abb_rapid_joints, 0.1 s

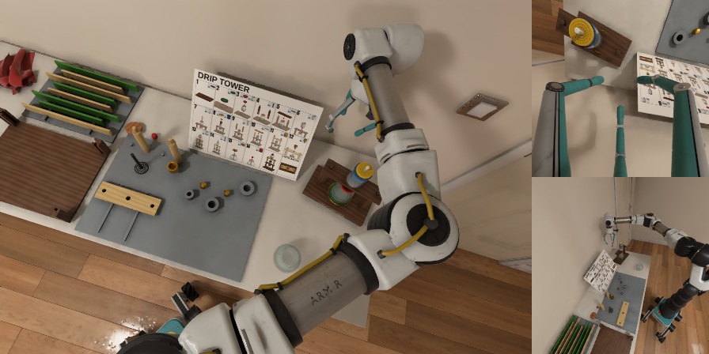R joints 80 110 -81 74 93 -90 -47, 164 -871 306, 0 0 -100, 98 21 1, 72, tips 0 -43 200, 36 21 199, -36 21 199. Torso joints 449. Base. Camera 43 -343 1001, 20 -33 -92, -69 -72 10
MoveAbsJ [80.4,109.8,-81.0,74.4,93.3,-89.8,-47.4], vmax, fine, tool0;
g_MoveTo 71.5;
Set_thumb [0.0,-42.5,199.8];
Set_index [36.3,21.2,199.0];
Set_middle [-36.3,21.1,198.9];
Set_torso [448.9];
Set_base [0.0,0.0,0.0];

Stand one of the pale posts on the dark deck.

MoveAbsJ [80.4,109.9,-81.0,74.7,93.3,-89.8,-47.2], vmax, fine, tool0;
g_MoveTo 72.0;
Set_index [36.6,21.4,199.0];
Set_middle [-36.6,21.3,199.0];
Set_base [-0.3,0.7,0.0];
